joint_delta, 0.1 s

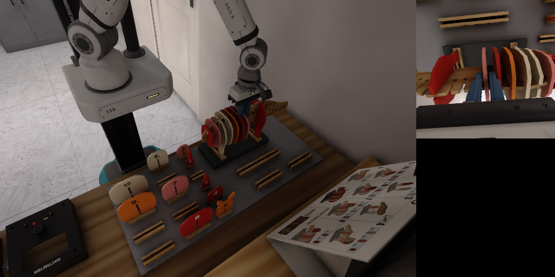R joints -43 35 112 0 33 44, 425 334 953, 0 0 -100, -1 -100 0, 12. Torso joints 591. Base. Camera 853 -107 1495, -55 38 -74, 55 84 3

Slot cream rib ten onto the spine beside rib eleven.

R503467502501531511500 B500500500
